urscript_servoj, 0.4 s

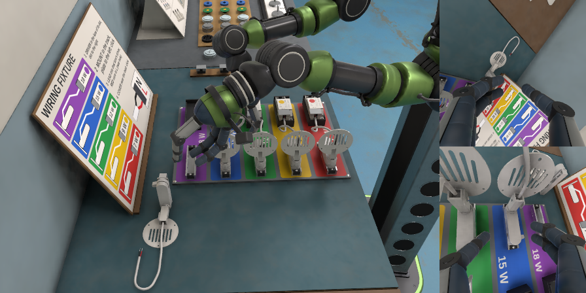R joints -32 9 80 35 -98 11, 436 140 81, 23 59 -77, 94 8 34, 67, tips 0 -46 145, 12 37 146, -12 38 146. L joints 19 -17 128 158 41 32, 482 391 250, 51 20 -84, 62 59 52, 29, tips 0 24 145, 12 -23 147, -12 -23 146. Torso joints 743. Base. Camera 339 898 764, 12 -72 -69, -99 -14 -3
servoj([-0.5659, 0.1535, 1.4049, 0.6062, -1.7034, 0.2004]) # right
rq_move(120) # right
set_thumb([0.000, -0.046, 0.145]) # right
set_index([0.012, 0.037, 0.146]) # right
set_middle([-0.012, 0.038, 0.146]) # right
servoj([0.3308, -0.3053, 2.2379, 2.7589, 0.7242, 0.5638]) # left
rq_move(196) # left
set_thumb([0.000, 0.024, 0.145]) # left
set_index([0.012, -0.023, 0.147]) # left
set_middle([-0.012, -0.023, 0.146]) # left
set_torso([0.743])
set_base([0.000, 0.000, 0.0000])

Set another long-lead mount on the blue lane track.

servoj([-0.5714, 0.0785, 1.7347, 0.4578, -1.8572, 0.2350]) # right
rq_move(130) # right
set_thumb([0.000, -0.041, 0.145]) # right
set_index([0.012, 0.038, 0.146]) # right
set_middle([-0.012, 0.037, 0.146]) # right
servoj([0.3301, -0.3055, 2.2382, 2.7575, 0.7245, 0.5646]) # left
rq_move(194) # left
set_thumb([0.000, 0.024, 0.146]) # left
set_middle([-0.012, -0.023, 0.147]) # left
set_base([0.000, 0.000, 0.0001])
